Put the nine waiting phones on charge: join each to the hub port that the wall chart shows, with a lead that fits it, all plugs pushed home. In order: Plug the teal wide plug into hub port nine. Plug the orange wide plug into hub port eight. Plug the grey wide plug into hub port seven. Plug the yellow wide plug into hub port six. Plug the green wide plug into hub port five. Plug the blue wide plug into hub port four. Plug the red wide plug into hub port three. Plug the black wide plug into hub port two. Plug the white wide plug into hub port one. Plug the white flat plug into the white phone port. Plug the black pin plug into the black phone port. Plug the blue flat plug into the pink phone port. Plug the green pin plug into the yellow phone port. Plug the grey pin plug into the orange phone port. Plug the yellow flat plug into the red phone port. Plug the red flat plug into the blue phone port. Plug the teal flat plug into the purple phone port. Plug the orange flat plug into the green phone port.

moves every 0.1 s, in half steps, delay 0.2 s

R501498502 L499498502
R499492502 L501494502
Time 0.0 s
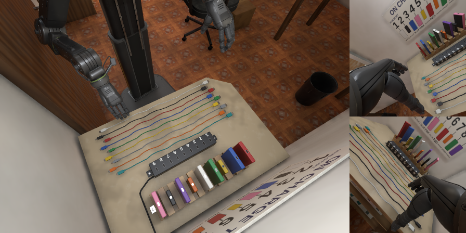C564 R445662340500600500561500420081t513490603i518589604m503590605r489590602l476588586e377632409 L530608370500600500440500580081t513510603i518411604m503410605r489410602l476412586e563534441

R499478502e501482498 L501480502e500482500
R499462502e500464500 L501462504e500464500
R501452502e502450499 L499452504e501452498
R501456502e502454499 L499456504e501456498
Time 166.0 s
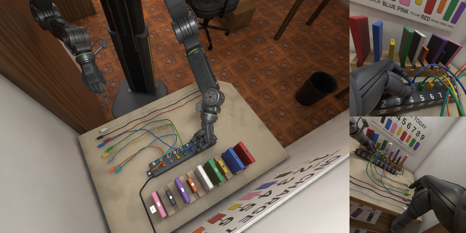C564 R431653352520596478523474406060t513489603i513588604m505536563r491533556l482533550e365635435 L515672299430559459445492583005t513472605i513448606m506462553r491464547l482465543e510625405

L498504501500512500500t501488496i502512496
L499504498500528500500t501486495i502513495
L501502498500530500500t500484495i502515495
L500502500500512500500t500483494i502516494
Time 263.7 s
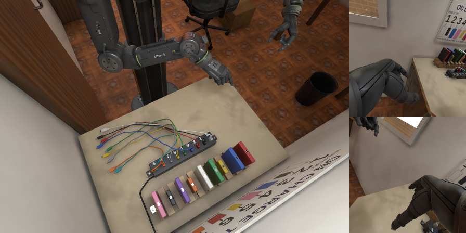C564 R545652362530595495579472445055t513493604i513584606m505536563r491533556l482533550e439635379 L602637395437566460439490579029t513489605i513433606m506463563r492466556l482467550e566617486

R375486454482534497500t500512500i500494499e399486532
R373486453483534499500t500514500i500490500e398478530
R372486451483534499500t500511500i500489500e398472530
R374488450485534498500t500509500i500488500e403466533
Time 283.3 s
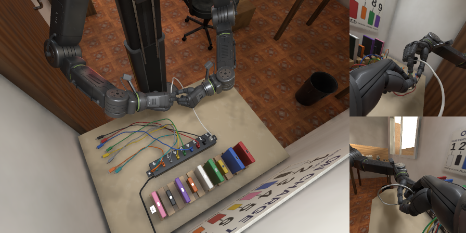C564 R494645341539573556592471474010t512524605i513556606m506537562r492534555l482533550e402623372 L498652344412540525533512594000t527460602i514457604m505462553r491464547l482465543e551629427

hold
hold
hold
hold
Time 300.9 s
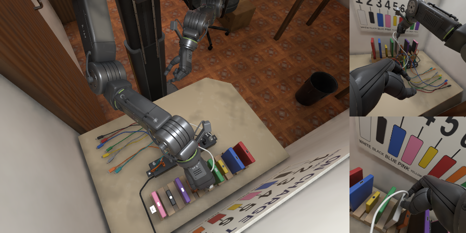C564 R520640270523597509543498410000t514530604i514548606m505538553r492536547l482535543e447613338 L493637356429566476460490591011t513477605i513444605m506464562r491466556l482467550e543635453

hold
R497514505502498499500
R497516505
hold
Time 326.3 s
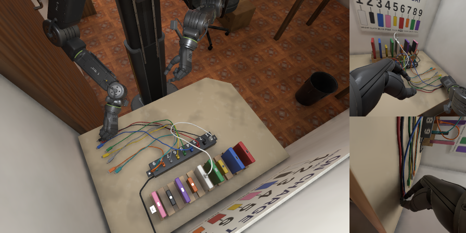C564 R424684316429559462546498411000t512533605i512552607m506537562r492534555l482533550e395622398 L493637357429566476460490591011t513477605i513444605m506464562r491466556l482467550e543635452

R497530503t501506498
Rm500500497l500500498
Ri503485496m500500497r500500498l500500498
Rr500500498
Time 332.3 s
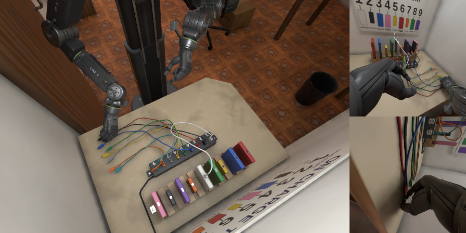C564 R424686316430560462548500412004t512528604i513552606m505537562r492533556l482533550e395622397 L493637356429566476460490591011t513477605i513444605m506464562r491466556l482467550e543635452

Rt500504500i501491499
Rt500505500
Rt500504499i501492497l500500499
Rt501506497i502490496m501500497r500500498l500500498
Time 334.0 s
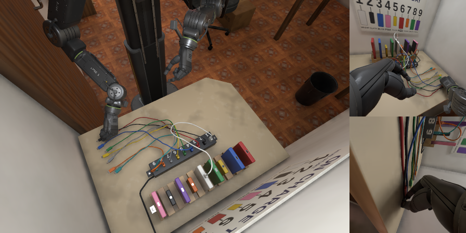C564 R424685315429559461547498412000t512531605i515547606m506537556r492534550l482534545e395622397 L493637357429566476460490591011t513477605i513444605m506464562r491466556l482467550e543635452

R499490502m500501498
R499478502
R499466502t503517494i503480492r500501499
R501470502t503512496i502486495
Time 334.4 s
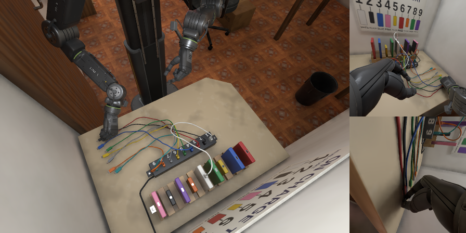C564 R424685316430560462548500412000t511531605i514547606m506538553r492535548l482535543e395622397 L493637356429566476460490591011t513477605i513444605m506464562r491466556l482467550e543635452

Rt503510497i501488496
hold
hold
hold
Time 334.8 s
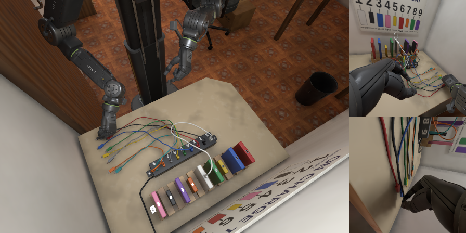C564 R424681316430560462548500412000t511530605i513547607m506538553r492536547l482535543e393620398 L493637356429566476460490591011t513477605i513444605m506464562r491466556l482467550e543635452

R505478496502502493500t502512496i502486495
R514454490504502486500e482486486
R530432475509504475500e480484472
R549424461514504467500t502513496e488490458
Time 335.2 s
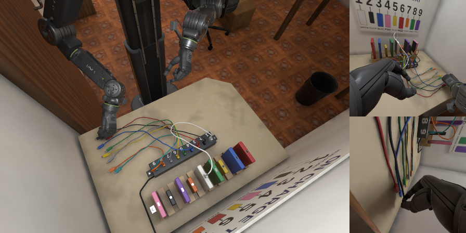C564 R424679315431562463547500412000t512530605i513547606m506538553r492536547l482535543e393620398 L493637356429566476460490591011t513477605i513444605m506464562r491466556l482467550e543635452

R568424446516504460500t502514495e505502443
R578430437515504458500
R584436431517504458500
R586442428517506456500i503485495
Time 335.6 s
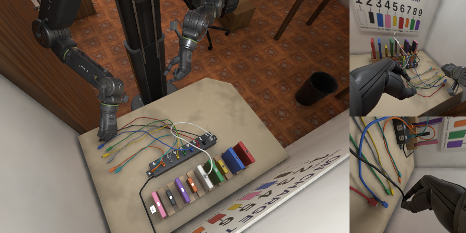C564 R432668308443576470545498411000t511530605i513547606m506538553r492536547l482535543e390618392 L493637356429566476460490591011t513477605i513444605m506464562r491466556l482467550e543635452

R589446425517506456500t502516495i503483494
R591448425517504456500t502517494i503481492
R592450422515504458500t503520492i503479491
R594450422515502458500t505522491i503478490
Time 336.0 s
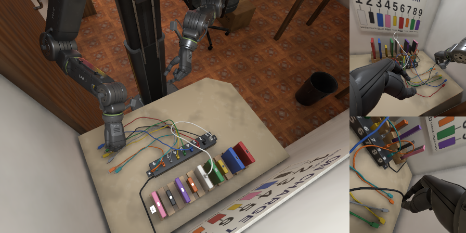C564 R448659296463591480540496409000t511530605i514547606m506538553r492536547l482535543e397622379 L493637356429566476460490591011t513477605i513444605m506464562r491466556l482467550e543635452

R596454421513502459500t507524490i503477489
R598456421513502459500t508523490
R598458421512502461500
R598460421513502463500
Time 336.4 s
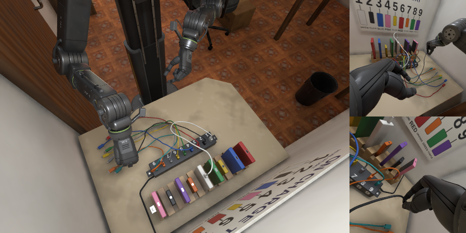C564 R464651282486598489538495408000t508531604i514546606m506538553r492536547l482535543e410624364 L493637356429566476460490591011t513477605i513444605m506464562r491466556l482467550e543635452

R596464421513500465500
R594472422513500465500
R588484428511500466500
R576498437510500468500
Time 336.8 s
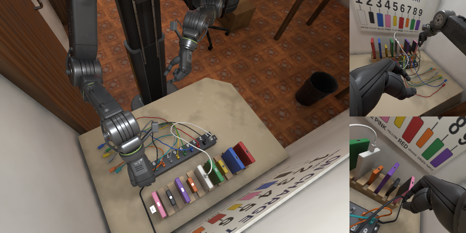C564 R481645268507600497536495407000t508531604i514546606m506538553r492536547l482535543e425622351 L493637356429566476460490591011t513477605i513444605m506464562r491466556l482467550e543635453

R556516455507500473500t509524491i504478490
R536530473506500478500
R517528487
hold
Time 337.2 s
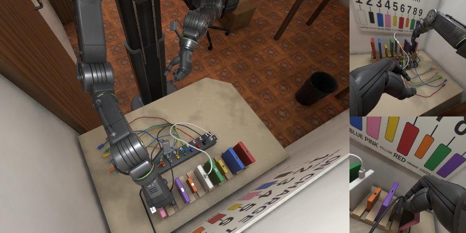C564 R494645258525597504536495407000t509531604i514546606m506538553r492536547l482535543e437617342 L493637356429566476460490591011t513477605i513444605m506464562r491466556l482467550e543635453

hold
Rt509517493i502483493
Rt509512496i501488496r499501499
hold
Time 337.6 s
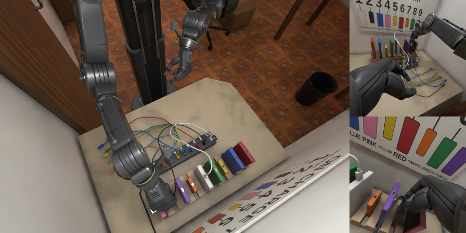C564 R495648256529596505535494407000t509531605i514546606m506538553r492536547l482535543e440616342 L493637356429566476460490591011t513477605i513444605m506464562r491466556l482467550e543635453

Rt506512496i499486495
Rt503512496i502486495
Rt499513496i502487496
hold
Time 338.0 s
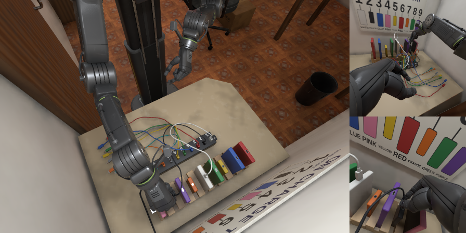C564 R495648256529596505535494407000t516530605i513547607m506538553r491536547l482535543e440617342 L493637356429566476460490591011t513477605i513444605m506464562r491466556l482467550e543635453

hold
hold
hold
hold
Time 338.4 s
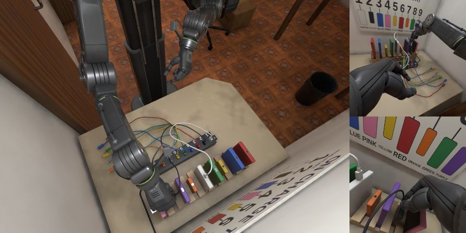C564 R495648256529596505535494407000t514530605i513547606m506538553r491536547l482535543e440617342 L493637356429566476460490591011t513477605i513444605m506464562r491466556l482467550e543635453

R501498502498490501500
R501500502498480501500t500512496i502489497
R501502502498472501500r500500501
R501502502498472501500i502490497m500499501
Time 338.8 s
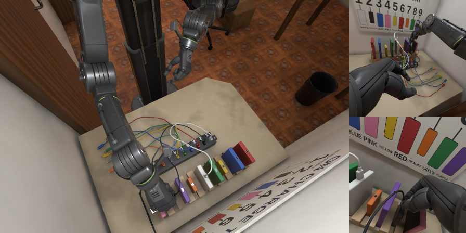C564 R496648256528596505538494408000t514530605i513547606m506538553r491536547l482535543e440616342 L493637356429566476460490591011t513477605i513444605m506464562r491466556l482467550e543635453

R501500502498480501500t500511496r500499501l501500501
R501498502498488501500i501491497
Rm500500501l500499501
Rr500500501
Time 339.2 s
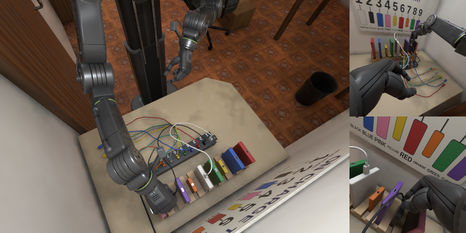C564 R496649256527596508551493414000t512529605i514546606m506537554r491536548l482535543e439614339 L493637356429566476460490591011t513477605i513444605m506464562r491466556l482467550e543635453

Ri501493498
hold
Rm500500501l501500501
hold
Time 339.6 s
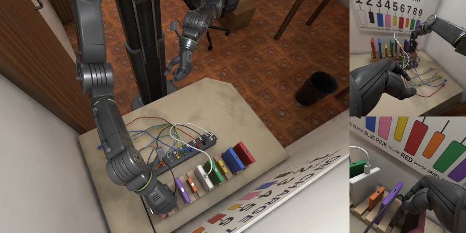C564 R496649256527596508552493415000t511529605i514545606m506537555r491535549l481534544e439614339 L493637356429566476460490591011t513477605i513444605m506464562r491466556l482467550e543635453

R500498506
hold
hold
hold
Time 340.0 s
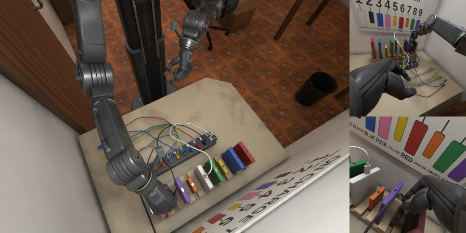C564 R496649256527596508552493415000t511529605i514546606m506537555r491536549l482534545e439614339 L493637356429566476460490591011t513477605i513444605m506464562r491466556l482467550e543635453

hold
R502498501504510501500
R502498501507520504500
R505498503512528505500t503513496
R505498503512530507500
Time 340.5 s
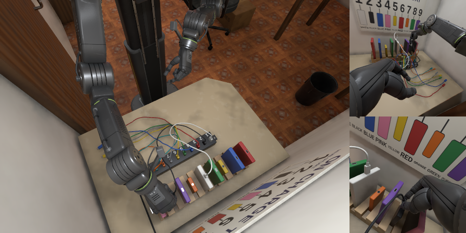C564 R495649256527596509550494413000t511529605i514546606m506537555r491536549l482534545e439614339 L493637356429566476460490591011t513477605i513444605m506464562r491466556l482467550e543635453

R505498503512530507500
R503498503512528505500
R501498504507520504500
hold
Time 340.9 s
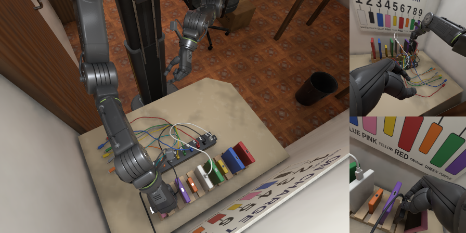C564 R496649256525596511534502406000t511529605i514546606m506537555r491536549l482534545e441614339 L493637356429566476460490591011t513477605i513444605m506464562r491466556l482467550e543635453

R501498504501504502500
hold
hold
hold
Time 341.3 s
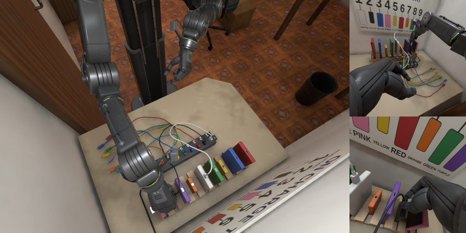C564 R496649257525596512527505404000t511530605i514546606m506537555r491536549l482534545e443614339 L493637356429566476460490591011t513477605i513444605m506464562r491466556l482467550e543635453

R499498502498498501500
R498500501498496499500t503511497
R499504502
R499504502
R497504503497500505500i501493498
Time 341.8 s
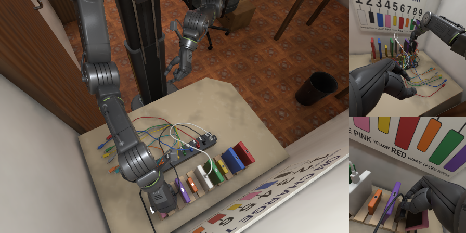C564 R496649256525596512528504404000t511529605i514546606m506537555r491536549l482534545e443614339 L493637356429566476460490591011t513477605i513444605m506464562r491466556l482467550e543635453

R494500500497500511500
R493498498494500516500r500499501
R493498498494500516500
R493498498494500516500
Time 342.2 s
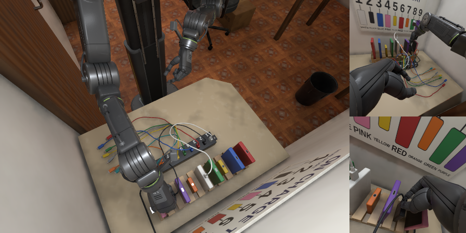C564 R495650256522597510529504404000t512530605i514546606m506537555r491536549l482534545e443614339 L493637356429566476460490591011t513477605i513444605m506464562r491466556l482467550e543635453

R491498498494500516500
R489500497495498518500
R491500498495498518500
R496502499
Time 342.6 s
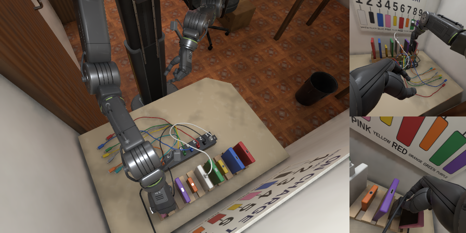C564 R494650255512599507528503404000t512530605i514547606m506537555r491535550l482534545e443613339 L493637356429566476460490591011t513477605i513444605m506464562r491466556l482467550e543635453

R501502504t501509498i501490497m500500501
R506502507
R506502507t501511497i501489496
Rt501513496i501488496m500500499r500501499
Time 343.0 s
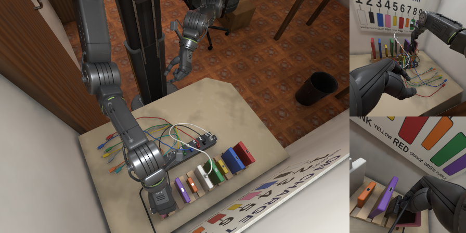C564 R493650255506600505529504404000t512529605i514546606m506537556r491535550l482534545e443613338 L493637356429566476460490591011t513477605i513444605m506464562r491466556l482467550e543635453

Rt502515495i502487495m500500498r500501498l500500499
Rt502516495i503487495
Rt502518494i503486494m500500498r500501498l500501499
R501500504t502519494i501485494l500501499
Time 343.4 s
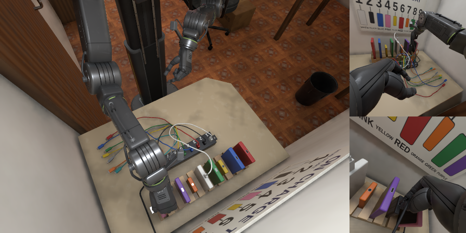C564 R494650255506600505529504404001t512528606i514544606m506537555r491536549l482534544e444613338 L493637356429566476460490591011t513477605i513444605m506464562r491466556l482467550e543635453

Ri497486494
Rt505513496i494490496m500501499
Rt506507498i493494497
Rt506505499i493495498m500500501r500499501
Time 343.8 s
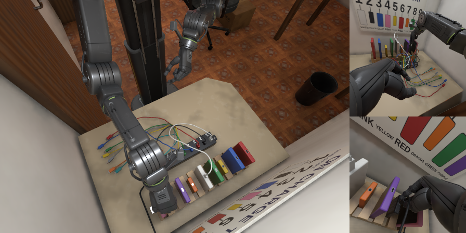C564 R494651255505600506529504404000t507534604i523542605m506537553r491536548l482535543e444613338 L493637356429566476460490591011t513477605i513444605m506464562r491466556l482467550e543635453

Ri497491497m500499502l501499501
Rt507510498i500489496
Rt506512497i502487496
Rt506514496i502487495m500500499
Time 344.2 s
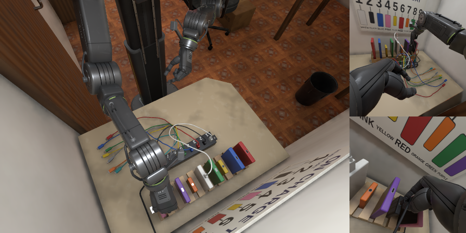C564 R494650255506600506529504404000t507530605i513546606m506537554r492535548l482534544e444613338 L493637356429566476460490591011t513477605i513444605m506464562r491466556l482467550e543635453

Rt506515496i503486495r500501499l500501499
Rt506517495i502486495
Rt506519494i502485494m500501499
R501502502t506516496i500489496r500500499
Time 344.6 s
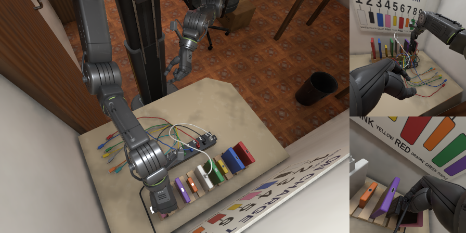C564 R494651255506600506529504404000t507528605i516543606m506537554r492536548l482535543e444613338 L493637356429566476460490591011t513477605i513444605m506464562r491466556l482467550e543635453

R498504501t507514497i502491497
R498504501t507516496i502489496
R498504501t507518495i502488495
R500506500t507519494i502486494
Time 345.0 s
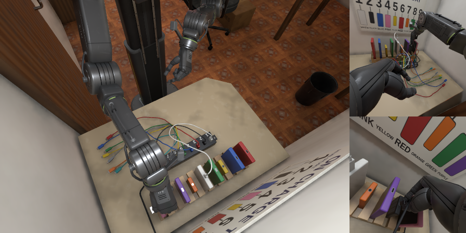C564 R494651255506600506529504404000t507528605i515543605m506538553r492536547l482535543e444613338 L493637356429566476460490591011t513477605i513444605m506464562r491466556l482467550e543635453

R501508502t507521493i502484493
Rt507523492i503482492
R501508502t508523492i503482492
hold
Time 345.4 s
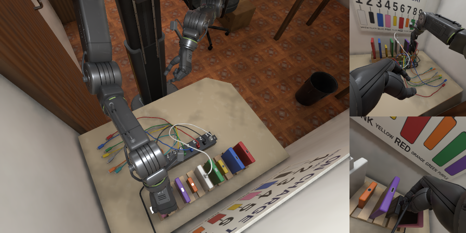C564 R494651255506600506529504404000t506529605i515543606m506538553r492536547l482535543e444613338 L493637356429566476460490591011t513477605i513444605m506464562r491466556l482467550e543635453

hold
hold
hold
R499498502
